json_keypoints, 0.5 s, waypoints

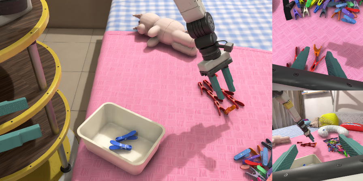R 516 -13 880, 23 97 -7, 95 -21 22, 110. L 610 642 608, 54 7 -84, -16 -97 -19, 44. Camera 952 -124 1298, -55 51 -66, 68 73 0
{"right": {"points": [488.7, -129.9, 889.0, 454.0, 0.1, 866.2, 578.0, -26.8, 894.4]}, "left": {"points": [545.9, 633.5, 708.5, 605.1, 611.5, 601.6, 615.4, 673.3, 613.6]}}

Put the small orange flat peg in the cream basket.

{"right": {"points": [488.6, -130.2, 888.9, 453.8, -0.2, 866.2, 577.8, -27.1, 894.5]}, "left": {"points": [574.5, 638.1, 664.1, 630.3, 616.7, 555.3, 644.4, 677.3, 569.3]}}
